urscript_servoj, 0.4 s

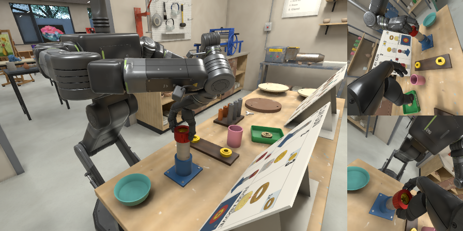R joints 91 16 -92 60 123 -106 -118, 465 -80 964, -1 1 -100, -97 24 1, 55, tips 15 11 124, 24 82 126, 7 82 125, -10 40 66, -22 39 60. L joints 47 48 -25 120 69 -87 -19, 454 213 1022, 26 14 -96, -48 88 0, 58, tips 15 -10 124, 24 -83 125, 6 -83 125, -10 -40 66, -22 -39 60. Torso joints 302. Base. Camera 739 -473 1247, -56 71 -42, 80 60 -4
servoj([1.5836, 0.2737, -1.6092, 1.0527, 2.1520, -1.8469, -2.0602]) # right
rq_move(108) # right
set_thumb([0.015, 0.011, 0.124]) # right
set_index([0.024, 0.082, 0.126]) # right
set_middle([0.007, 0.082, 0.125]) # right
set_ring([-0.010, 0.040, 0.066]) # right
set_little([-0.022, 0.039, 0.060]) # right
servoj([0.8287, 0.8316, -0.4408, 2.0915, 1.1989, -1.5222, -0.3291]) # left
rq_move(100) # left
set_thumb([0.015, -0.010, 0.124]) # left
set_index([0.024, -0.083, 0.125]) # left
set_middle([0.006, -0.083, 0.125]) # left
set_ring([-0.010, -0.040, 0.066]) # left
set_little([-0.022, -0.039, 0.060]) # left
set_torso([0.302])
set_base([0.000, 0.000, 0.0000])

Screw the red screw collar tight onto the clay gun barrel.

servoj([1.5930, 0.2186, -1.6228, 1.0172, 2.0943, -1.9335, -2.2080]) # right
rq_move(161) # right
set_thumb([0.016, 0.026, 0.122]) # right
set_index([0.023, 0.074, 0.125]) # right
set_middle([0.006, 0.074, 0.124]) # right
set_ring([-0.010, 0.040, 0.064]) # right
set_little([-0.021, 0.039, 0.058]) # right
servoj([0.8300, 0.8311, -0.4403, 2.0921, 1.1998, -1.5231, -0.3280]) # left
rq_move(101) # left
set_little([-0.021, -0.040, 0.059]) # left
set_base([0.000, 0.000, 0.0001])
